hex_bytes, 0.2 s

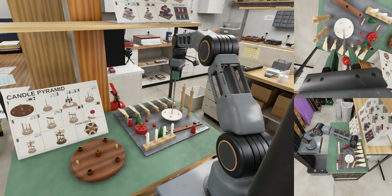R 171 328 884, 0 100 0, -49 0 -87, 30. Base. Camera 622, 1 47 88, 100 -2 0

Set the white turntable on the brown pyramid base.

7F87FD805800800800AE1800800800
